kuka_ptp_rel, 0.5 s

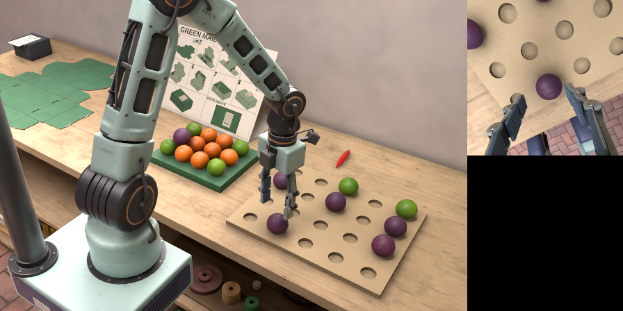R joints -3 21 -26 124 15 38 -17, 397 -125 97, 0 1 -100, -27 -96 -1, 67. Torso joints 354. Base. Camera -402 -537 842, 69 46 -56, 56 -83 0

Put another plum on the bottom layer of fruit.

PTP_REL {A1 1.27, A2 0.61, A3 0.10, A4 -0.08, A5 0.54, A6 -0.41, A7 -1.59}
